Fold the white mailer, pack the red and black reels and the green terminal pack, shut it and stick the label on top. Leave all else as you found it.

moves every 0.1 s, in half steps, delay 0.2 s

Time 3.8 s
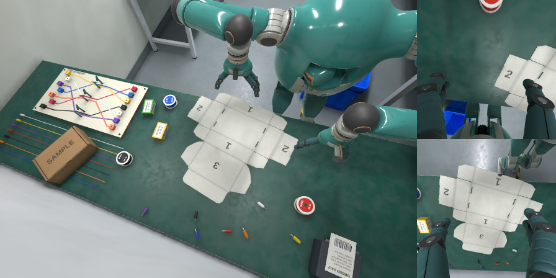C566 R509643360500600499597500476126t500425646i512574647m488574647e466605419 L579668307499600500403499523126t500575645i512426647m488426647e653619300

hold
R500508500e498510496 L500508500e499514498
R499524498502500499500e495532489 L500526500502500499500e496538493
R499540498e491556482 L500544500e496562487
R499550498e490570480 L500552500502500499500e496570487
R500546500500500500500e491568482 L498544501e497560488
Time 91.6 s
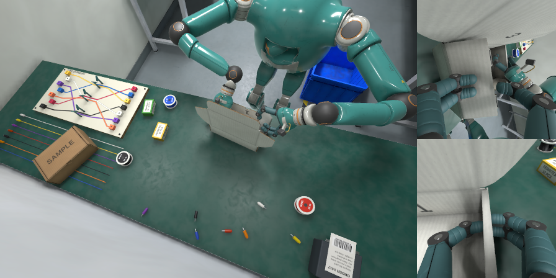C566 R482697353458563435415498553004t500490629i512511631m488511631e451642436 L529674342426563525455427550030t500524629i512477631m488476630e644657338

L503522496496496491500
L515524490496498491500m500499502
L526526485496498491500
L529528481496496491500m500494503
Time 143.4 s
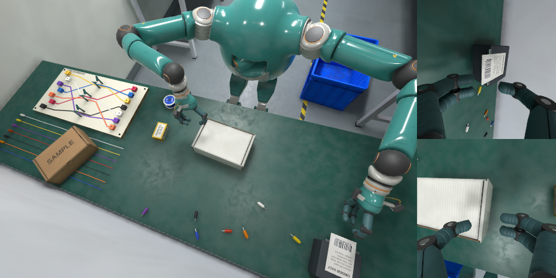C566 R463675344511594467408522532044t500468630i512529630m488529630e405626416 L590675244471564429476424440037t500527630i512474631m488474631e642633352

Rt500501500i500501500
Ri500501500m500501500
L500502500t500497500i500503500m500503500
L499512494t500497499i500502499m500502499
L496526487t500497500i500503500m500503500
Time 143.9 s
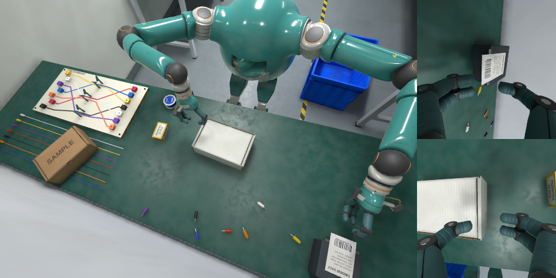C566 R463676344508595470409520537042t500469630i512529631m488529631e406625415 L590675244471564429476423440036t500527630i512474631m488474631e642633352

L492540479t500499499i500501499m500501499
L490546476t500499500i500502500m500502500
L487542469i500501500m500501500
L486532462i500502500m500502500
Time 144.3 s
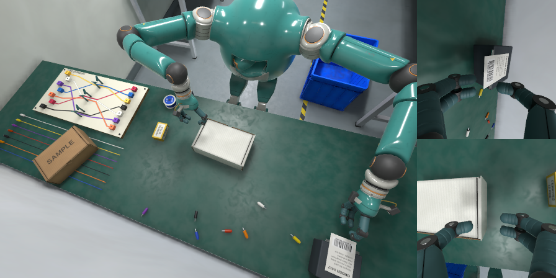C566 R463676344508595470409520536042t500470630i512529631m488529631e405625415 L589681241471564429476424440031t500524629i512476630m488477631e639637348

L486520467t500499500i500502500m500502500
L490510476i500501500m500501500
L496502487t500497499i500502499m500502499
L499500494t500496500i500505500m500505500
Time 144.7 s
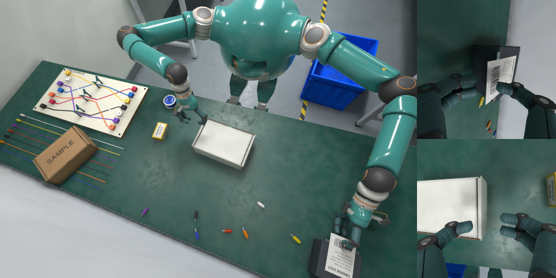C566 R463676344508595470409520536042t500470630i512529631m488529631e405625415 L586687233471564429476424440028t500524629i512478630m488479630e632641343

Lt500496500
Lt500497501i500504501m500504501
Lt500497500i500505500m500505500
Lt500497500i500505500m500505500
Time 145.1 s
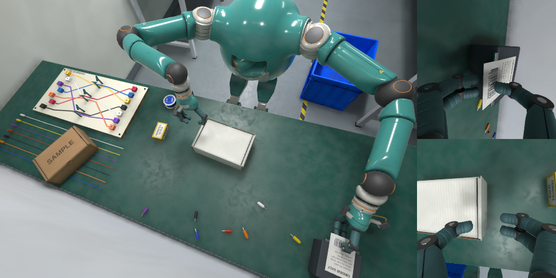C566 R463676344508595470409520536042t500470630i512529631m488529631e405625415 L586687232471564429476424440020t500520629i512482630m488483630e632642342

L499498498t500497500i500505500m500505500
L499500498500502500500t500502500i500505500m500505500
Li500505500m500505500
L500500500i500505500m500505500
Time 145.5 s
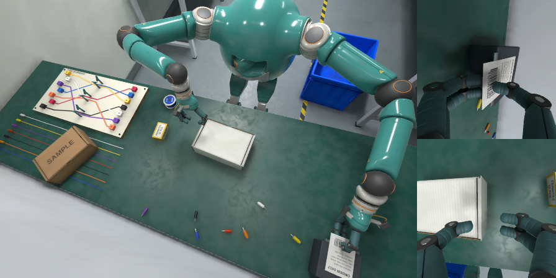C566 R463676344508595470409520536042t500470630i512529631m488529631e405625415 L586687232471564429476423441012t500517629i512487631m488488631e631642342

L500494500t500501500i500505500m500505500
L500488500i500505500m500505500
L499484498t500495499i500501499m500501499
L498478496t500495500i500502500m500502500
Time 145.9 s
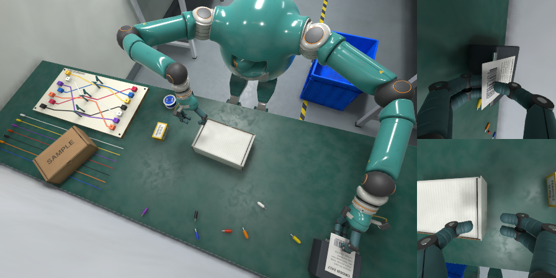C566 R463676344508595470409520536042t500470630i512529631m488529631e405625415 L586686232471564429475423441010t500520630i512493631m488493631e631641342

L497470495t500493500
L496462493t500494500
L496450491498500501500t500494500i500501500
L496438491495500503500t500497500e497472499
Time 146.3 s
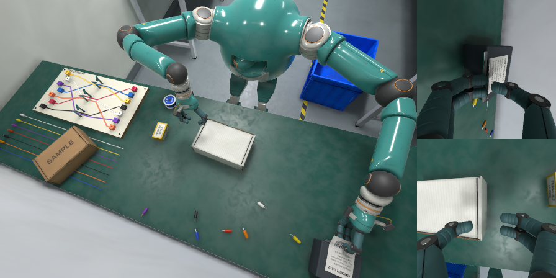C566 R463676344508595470409520536042t500470630i512529631m488529631e405625415 L586681231471564429475423441002t500514629i512495631m488495631e630640342

L497432495493498504500t500498499i500502499m500502499e502470504
L499430498491498504500t500498498i500504498m500504498e508482507
L500444500490500503500t500496497i500505497m500505497e508486507
L502462499494500501500m500504497
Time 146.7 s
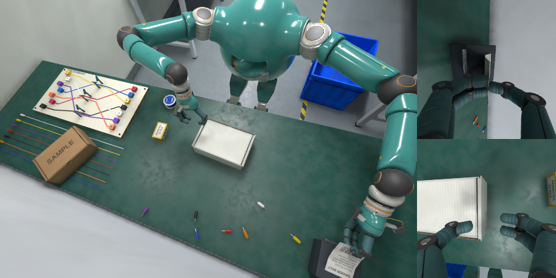C566 R463676344508595470409520536042t500470630i512529631m488529631e406625415 L585667230470561427477421444000t500511629i512495631m488495631e630635342

L502478499496500502500t500495498i500504498m500504498
hold
L500500500
hold
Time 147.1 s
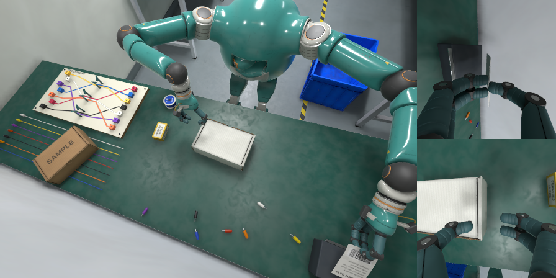C566 R463676344508595470409520536042t500470630i512529631m488529631e405625415 L585660230469557424478418447000t500510629i512497630m488497631e631633343

L496500502500502500500
L481502520500510500500
L463502543500522500500
L443500566499532503500
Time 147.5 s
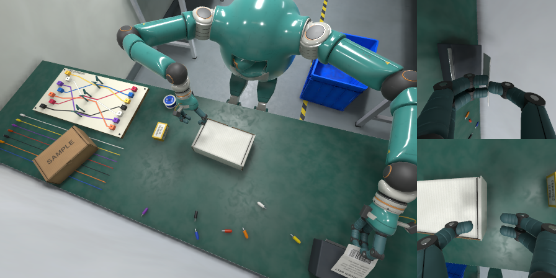C566 R463676344508595470409520536042t500470630i512529631m488529631e405625415 L584660230468557425478418447000t500510629i512496630m488497631e632633344

L428502580500540504500
L420502588500544504500
L419502589499546503500
L419500589499546503500
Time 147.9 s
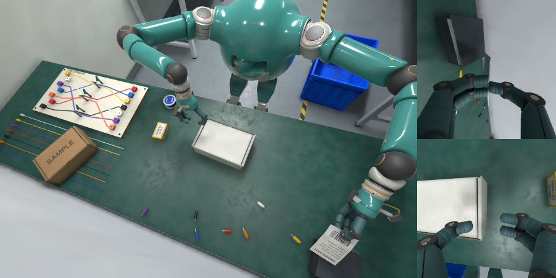C566 R463676344509595470409520536042t500470630i512529631m488529631e405625415 L571660245449556435467417455000t500510629i512496630m488497631e639633349

L418500587501546502500
L418502587501546502500
L416502588500546504500
L418502587500546504500e488510488
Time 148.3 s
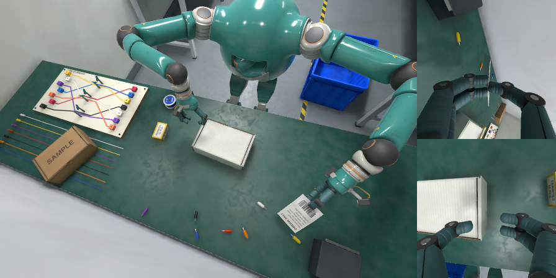C566 R463676344508595470409520536042t500470630i512529631m488529631e405625415 L553660265430555454455416469000t500510629i512496630m488497631e640634350

L418502587501546502500
L418500587501544502500
L418502587499544503500
L417502585500546504500
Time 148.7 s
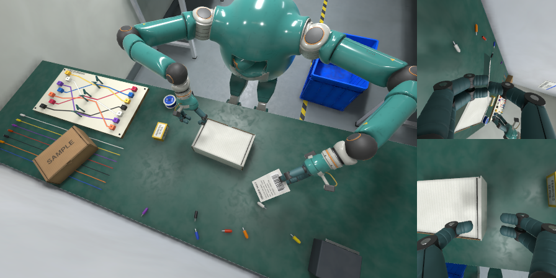C566 R463676344508595470409520536042t500470630i512529631m488529631e405625415 L535661285418553480449415486000t500510629i512496630m488497631e637637347

L417500585500546504500
L417500585499544503500
L416500588499544503500e438518464
R504502498 L415504586501544502500
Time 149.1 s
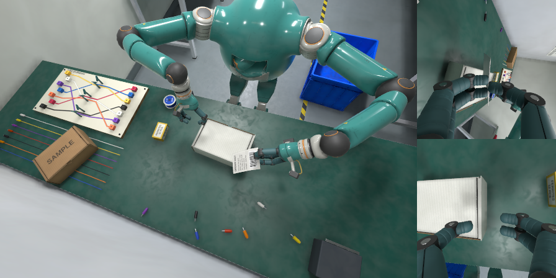C566 R463676344508595470409520536042t500470630i512529631m488529631e406625415 L517661304414551508449414504000t500510629i512496630m488497631e627643340

R506502495 L415506581501540502500
R507504492499502503500 L428514562499528503500
R509506491500502504500 L448522539498514501500
R514506491501500506500 L471534519499504498500
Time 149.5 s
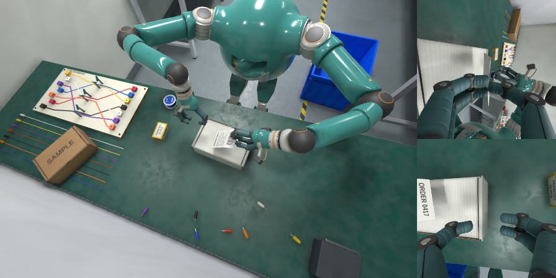C566 R464676344508595470409519537042t500470630i512529631m488529631e406626413 L499662323420550534454413519000t500510629i512496630m488497631e612647333

R513504489499500507500 L492546506498500496500
R513506489498502505500 L504546498496500491500
R512506492500502504500 L507538496493500486500
R510504493 L509532496492500479500
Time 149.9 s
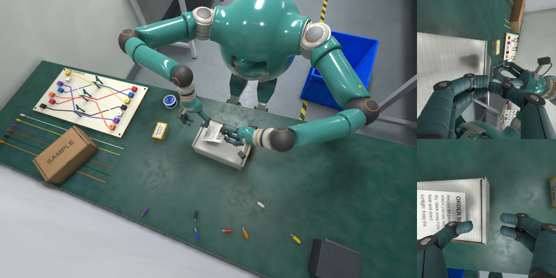C566 R466677341504595470409515537042t500470630i512529631m488529631e409626408 L494670327423552536453415522000t500510629i512496630m488497631e609650332

R508504494499502503500 L511528495490500476500
R517508489503504510500 L513526494488500475500
R531514485506504517500 L513524494488500475500e485468496
R536516482511506523500 L513522494489500477500e485470496
